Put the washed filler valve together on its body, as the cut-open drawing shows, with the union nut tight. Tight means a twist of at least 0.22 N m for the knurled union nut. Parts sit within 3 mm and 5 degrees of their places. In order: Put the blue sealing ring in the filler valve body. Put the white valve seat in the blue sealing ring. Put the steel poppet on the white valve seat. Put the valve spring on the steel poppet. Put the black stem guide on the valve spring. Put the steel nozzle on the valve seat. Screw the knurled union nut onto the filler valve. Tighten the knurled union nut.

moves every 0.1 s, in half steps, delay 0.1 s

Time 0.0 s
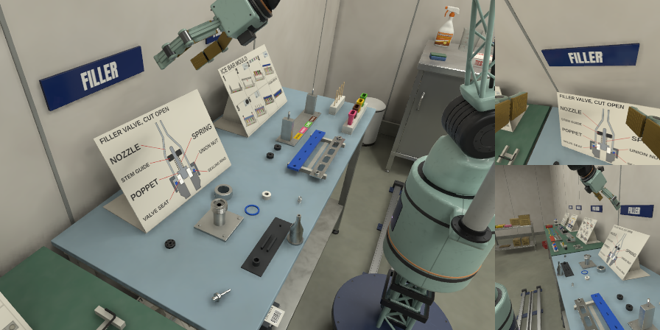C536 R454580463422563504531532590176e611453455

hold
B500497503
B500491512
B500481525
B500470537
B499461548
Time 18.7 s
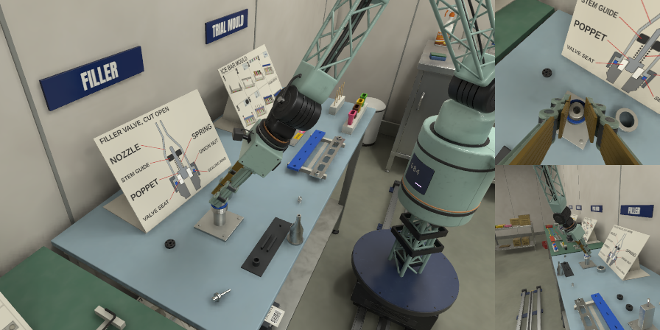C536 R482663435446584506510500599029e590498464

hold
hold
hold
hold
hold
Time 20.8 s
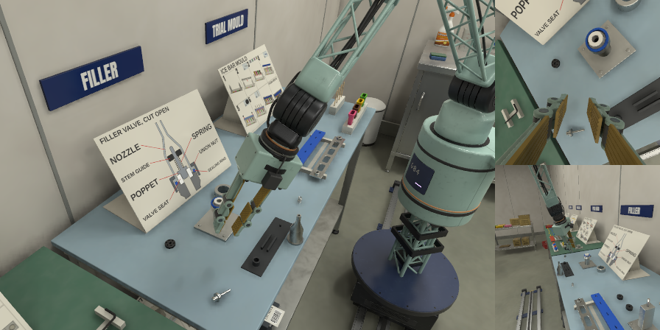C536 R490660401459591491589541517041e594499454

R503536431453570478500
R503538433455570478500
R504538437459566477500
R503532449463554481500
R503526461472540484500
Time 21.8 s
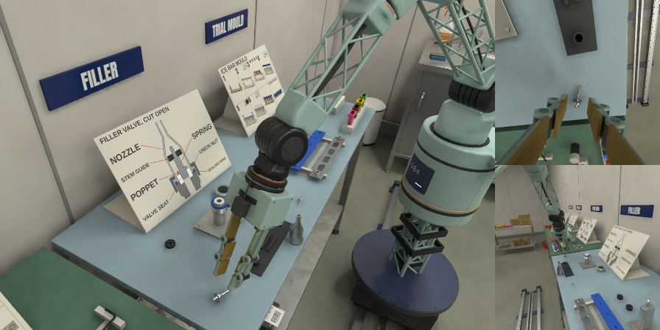C536 R491673377470592473568500426041e586513447

hold
R500514498
R499528496500498500488
R499544494500500500500
R499546494498502500477
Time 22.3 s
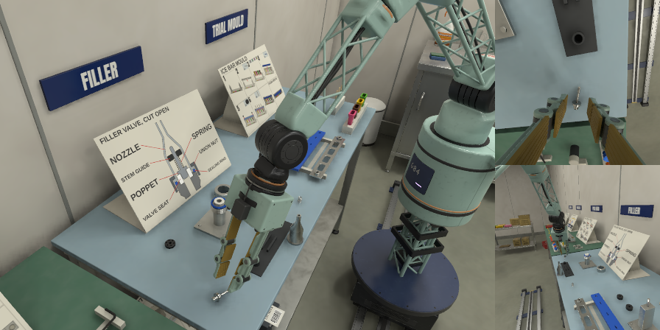C536 R491677377471592473568500427041e584516445

R499538494
R498526498
hold
R500502500500500500482
R500502500500504500500
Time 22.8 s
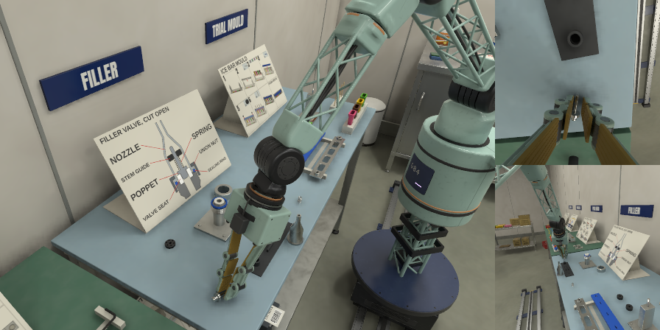C536 R491684376470591472568500426018e582520444

hold
R500500500500504500500
hold
hold
hold
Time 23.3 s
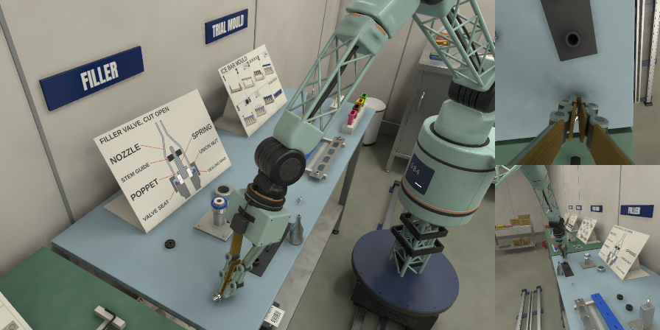C536 R491684376470592473565499424005e582520443

R500484502502498502500
R501464504504492503500
R501434510517476504500
R498416518531460506500
R498412529543450508500
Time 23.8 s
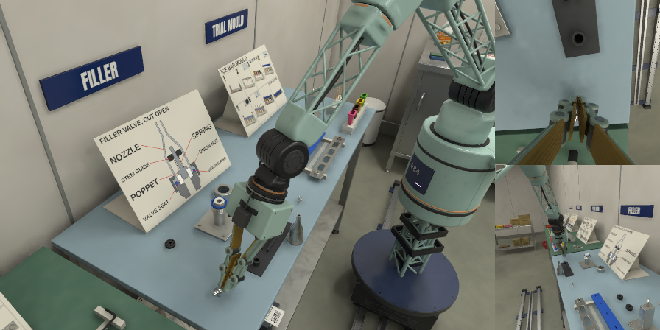C536 R491677377469592475571505430005e585515445

R495418537552450509500
R494432545560452512500
R493438555568452513500
R493452566575456516500
R492464576581460515500
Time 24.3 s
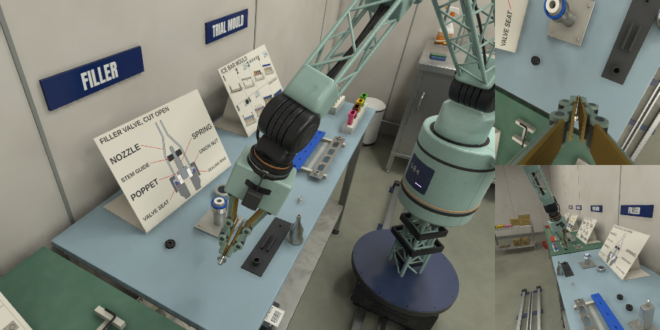C536 R490656389466594507593534485005e595507441

R491478582583464515500
R489488586585468515500
R490496590587470515500
R492498588589470516500
R493504586587472515500
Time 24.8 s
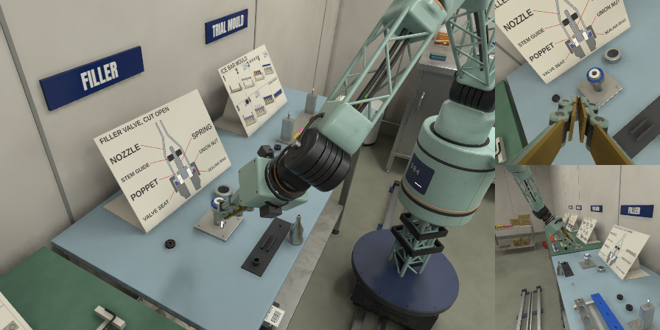C536 R488652409450573547586536536005e597514431

R492508580584474513500
R493510568572478511500
R495512551558482510500
R498510533539488507500
R499510520525492503500
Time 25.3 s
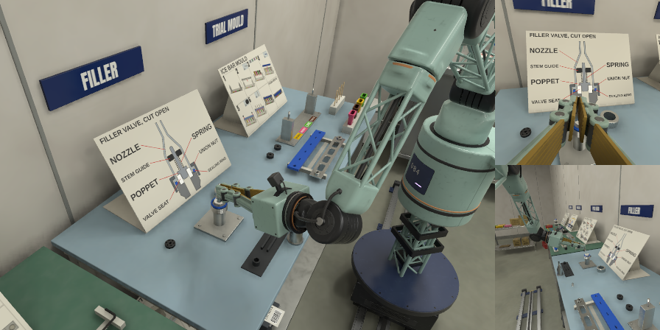C536 R486654429430527566570505571005e592533419

R501506510512498500500
R501504504
hold
hold
R498506500
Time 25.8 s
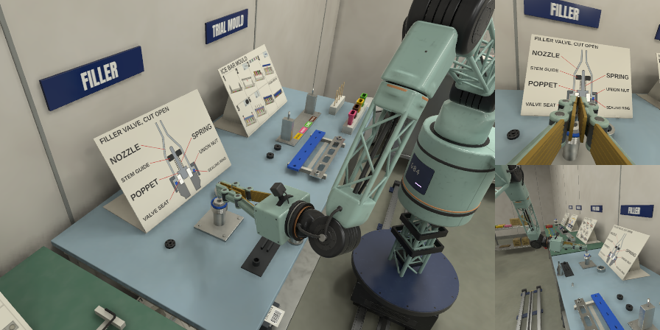C536 R486654431429521567568500573005e590536418

R498512502
R498516502502500500500
R498514500
R500512500
R500512502
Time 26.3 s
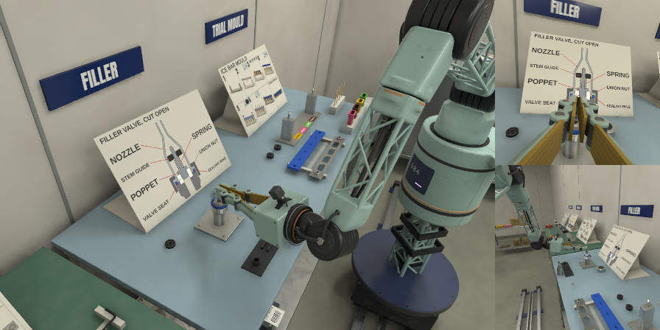C536 R486657431429521567569500573005e589539418

R500512500
R500512500
R500510500
R500508500
R500506500
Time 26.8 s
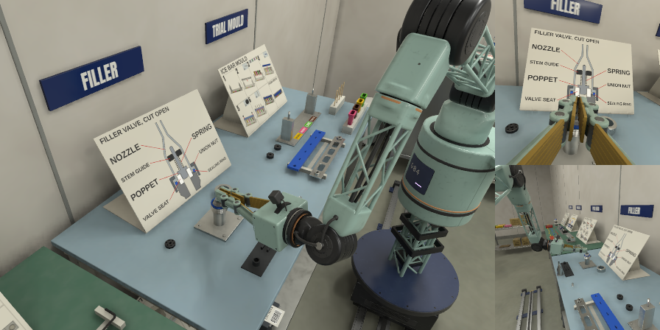C536 R486660431429521567569499573005e588541417

hold
hold
R500504500500500500514
R500502500
hold
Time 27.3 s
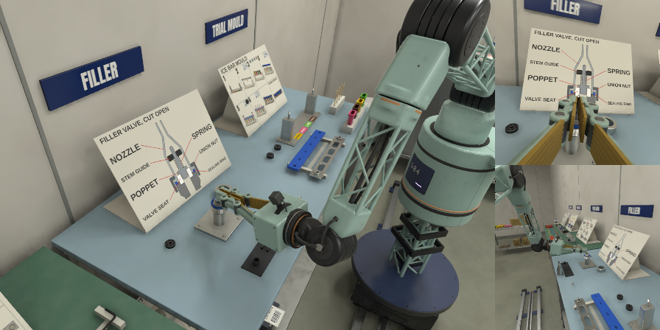C536 R486661431429520567568500573008e588542416

hold
hold
hold
hold
hold
R511492490500498498500
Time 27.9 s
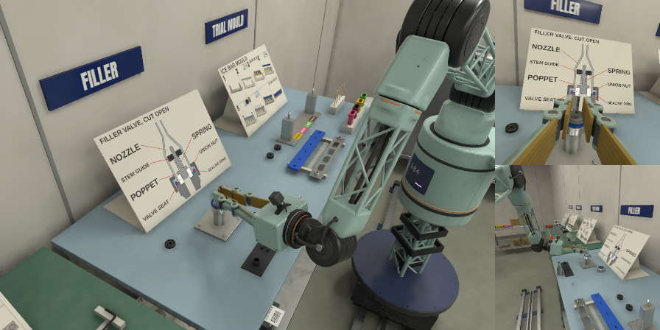C536 R486661431429520567568500573020e588542417

R524486483500494498503
R540484485499488494500
R552490497498482488506
R568498523497476478500
R580508544492472469505
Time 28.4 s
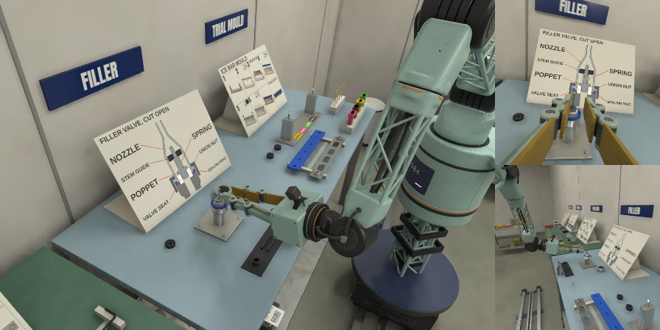C536 R497658430422527556557495582026e597528418

R588514557489474463500
R593514560485476462505
R595516560483480460500
R593518562480484458500
R591524559480488458500
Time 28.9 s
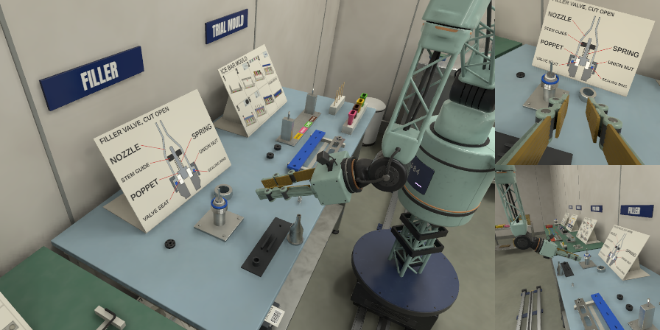C536 R519662443422552534535492593036e605505433

R591528561480492458504
R589532559480496458500
R584532555480498458500
R569530545485498464500
R551524534488500471500
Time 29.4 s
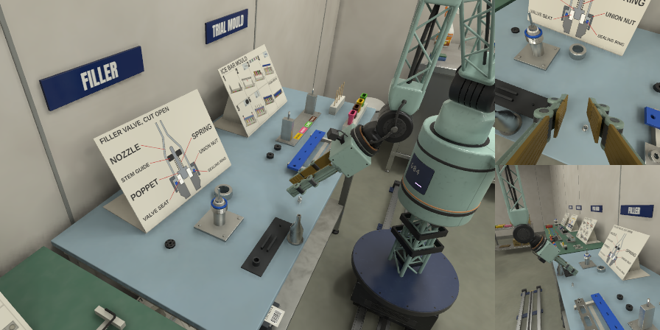C536 R542669458441579517526498597040e609487454

R531518520493500479500
R514510512496500486500
R505506505
hold
hold
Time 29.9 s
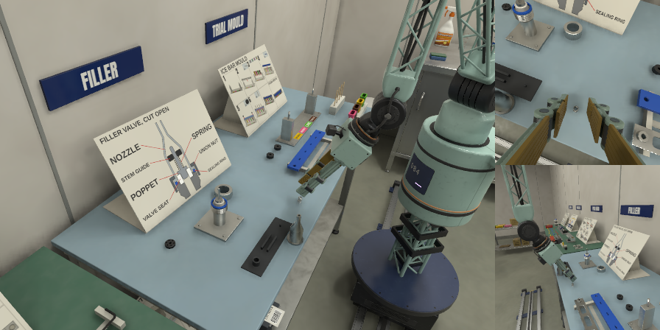C536 R548672462450586513525500597040e608484463

hold
R496512503500498498500
R492528503500496500492
R488542504
R490546501498498500484
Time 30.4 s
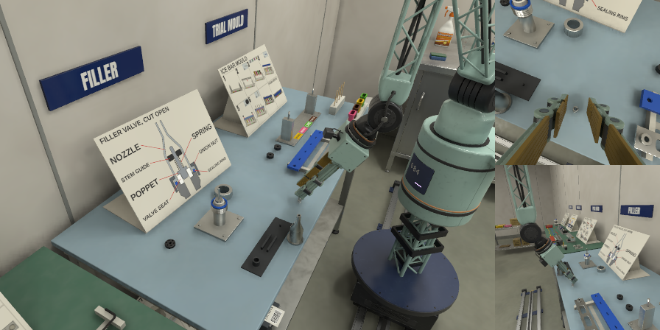C536 R547677462451586513524499597035e603488461

R492536503
R496524503500500500485
R500510500500502500500
R500504498500504500500
R500502500500504500500
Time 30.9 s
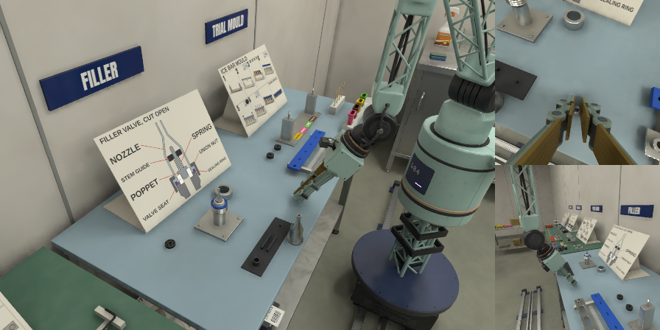C536 R546683463451586513525500597012e598493459

hold
R500502500500500500497
hold
R500500500
R498488500498500502500
R494470499
